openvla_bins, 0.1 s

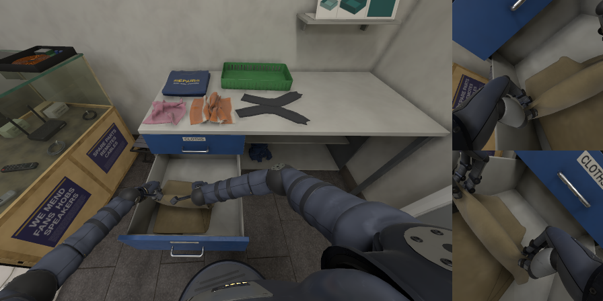R -142 236 821, -2 69 73, -25 -71 66, 2, tips 19 33 124, 22 51 126, 4 49 124, -12 47 121, -27 49 110. L -342 233 824, 3 68 73, -2 73 -68, 3, tips 20 -32 124, 21 -51 126, 7 -49 126, -13 -47 122, -28 -49 109. Base. Head -14 49. Camera 923, 0 -66 -75

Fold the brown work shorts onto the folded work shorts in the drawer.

128 128 128 128 128 128 0 128 128 128 128 128 128 128 128 128 128 128 128 128 128 128 128 128 128 128 128 128 1 128 128 128 128 128 128 128 128 128 128 128 128 128 128 128 128 128 128 128 128
